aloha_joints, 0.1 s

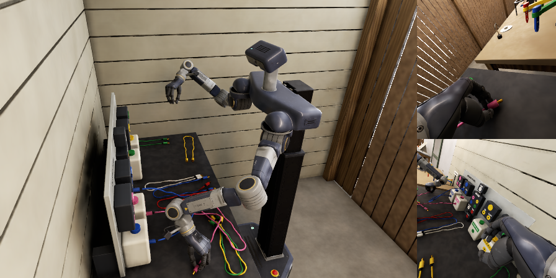R joints 86 73 -45 80 111 -98 -37, 409 -428 333, 12 33 -94, 76 58 30, 24, tips 15 27 124, 24 66 125, 6 67 126, -10 40 66, -21 39 59. L joints 47 77 -112 63 67 -100 164, 459 443 21, 7 15 -99, 75 -65 -4, 8, tips 15 -33 124, 24 -58 126, 6 -54 125, -10 -40 62, -21 -39 56. Torso joints 604. Base. Camera 619 1153 1014, -22 -83 -51, -97 25 2
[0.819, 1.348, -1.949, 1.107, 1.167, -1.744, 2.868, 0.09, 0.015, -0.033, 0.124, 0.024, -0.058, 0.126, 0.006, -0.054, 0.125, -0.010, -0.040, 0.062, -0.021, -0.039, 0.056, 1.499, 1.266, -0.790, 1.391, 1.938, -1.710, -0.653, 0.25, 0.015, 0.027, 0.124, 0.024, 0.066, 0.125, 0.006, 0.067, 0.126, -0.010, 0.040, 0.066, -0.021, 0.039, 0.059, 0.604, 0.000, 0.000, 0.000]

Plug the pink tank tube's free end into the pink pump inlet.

[0.831, 1.397, -1.945, 1.148, 1.202, -1.770, 2.869, 0.00, 0.017, -0.054, 0.117, 0.022, -0.046, 0.121, 0.006, -0.045, 0.120, -0.010, -0.040, 0.059, -0.020, -0.040, 0.054, 1.499, 1.267, -0.789, 1.391, 1.938, -1.711, -0.652, 0.25, 0.015, 0.027, 0.124, 0.024, 0.065, 0.125, 0.006, 0.066, 0.125, -0.010, 0.040, 0.066, -0.021, 0.039, 0.059, 0.603, 0.000, 0.000, 0.000]
